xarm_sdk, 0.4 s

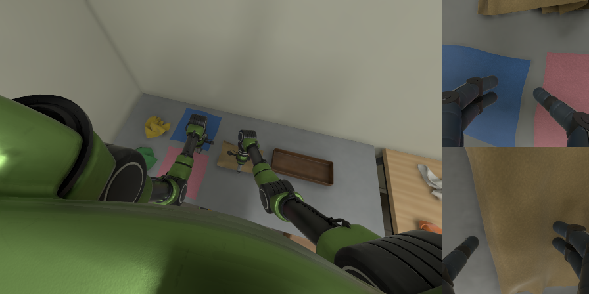R 430 4 835, 2 0 -100, 100 7 2, 95, tips 0 -57 146, 12 55 147, -12 56 147. L 461 254 887, 27 0 -96, -96 0 -27, 45, tips 0 32 146, 12 -30 147, -12 -31 147. Base. Head 18 66. Camera 91 20 1784, 39 13 -91, 30 -95 0
right.set_servo_cartesian([429.7, 4.4, 835.0, 178.8, 0.1, 93.9])
right.set_gripper_position(642)
right.move_thumb(0.0, -56.8, 145.6)
right.move_index(11.5, 55.5, 146.8)
right.move_middle(-11.5, 55.7, 146.7)
left.set_servo_cartesian([460.8, 253.8, 886.6, -164.3, 0.0, -90.0])
left.set_gripper_position(303)
left.move_thumb(0.0, 31.7, 145.6)
left.move_index(11.5, -30.2, 146.9)
left.move_middle(-11.5, -30.6, 146.7)
base.move(0.0, 0.0, 0.0)
head.move(17.8, 65.6)

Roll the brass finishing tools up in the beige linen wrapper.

right.set_servo_cartesian([429.2, 4.5, 823.6, 179.5, 0.2, 94.0])
right.set_gripper_position(645)
right.move_thumb(0.0, -57.0, 145.6)
right.move_index(11.5, 55.8, 146.8)
right.move_middle(-11.5, 55.7, 146.6)
left.set_servo_cartesian([460.7, 253.7, 886.8, -164.2, -0.1, -90.0])
left.set_gripper_position(301)
left.move_thumb(0.0, 31.3, 145.4)
left.move_index(11.5, -30.3, 146.9)
left.move_middle(-11.5, -30.9, 147.1)
base.move(0.1, 0.0, 0.0)
